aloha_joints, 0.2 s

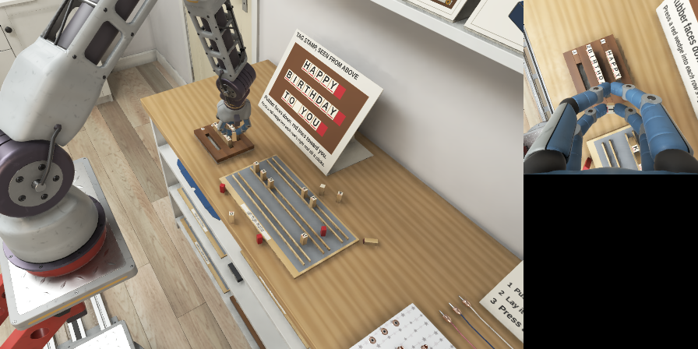R joints -19 48 113 82 20 -40, 715 263 108, 15 40 -90, 94 -34 0, 0, tips 18 -5 146, 18 6 145, -18 11 147, -18 -12 146. Torso joints 540. Base. Camera 294 -554 834, 38 59 -72, 85 -53 1
[-0.327, 0.834, 1.970, 1.434, 0.344, -0.705, 0.00, 0.018, -0.005, 0.146, 0.018, 0.006, 0.145, -0.018, 0.011, 0.147, -0.018, -0.012, 0.146, 0.540, 0.000, 0.000, 0.000]

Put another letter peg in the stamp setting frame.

[-0.426, 0.862, 1.913, 1.291, 0.385, -0.629, 0.00, 0.018, 0.006, 0.140, 0.018, -0.011, 0.136, -0.018, -0.010, 0.136, -0.018, 0.009, 0.137, 0.540, 0.000, 0.000, 0.000]
